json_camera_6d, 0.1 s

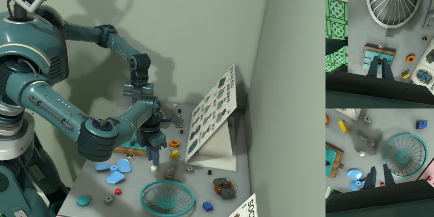R -31 166 1341, 6 84 54, 53 43 -73, 21. L -99 11 1603, -8 87 48, 99 14 -9, 13. Base. Camera 882, 8 -88 -46
{"right": {"position": [-0.031, 0.166, 1.341], "rotation": [0.844, -0.335, 0.419, 0.533, 0.428, -0.730], "gripper": 0.021}, "left": {"position": [-0.099, 0.011, 1.603], "rotation": [0.142, -0.467, 0.873, 0.987, 0.138, -0.087], "gripper": 0.013}, "base": [0.000, 0.000, 0.000]}

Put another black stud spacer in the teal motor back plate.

{"right": {"position": [-0.030, 0.166, 1.341], "rotation": [0.844, -0.335, 0.419, 0.533, 0.429, -0.730], "gripper": 0.021}, "left": {"position": [-0.100, 0.025, 1.593], "rotation": [0.141, -0.464, 0.874, 0.987, 0.137, -0.086], "gripper": 0.000}, "base": [0.000, 0.000, 0.000]}
